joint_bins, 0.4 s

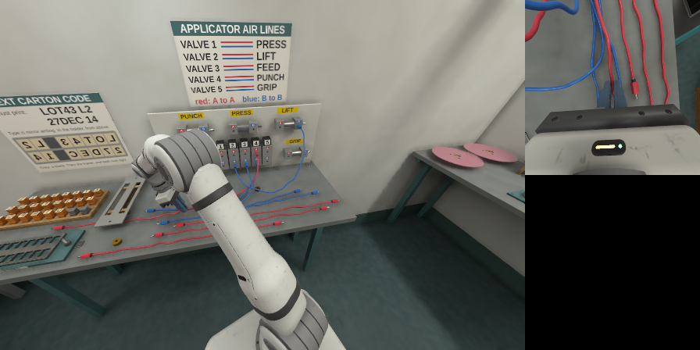R joints -20 36 85 -12 72 141, 593 151 53, -14 -27 -95, -90 43 1, 5. Torso joints 375. Base. Head -29 37. Camera 0 108 601, 70 -39 -60, -49 -87 0

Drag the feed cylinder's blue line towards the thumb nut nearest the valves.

112 126 105 105 191 138 0 128 128 128 128 128 128
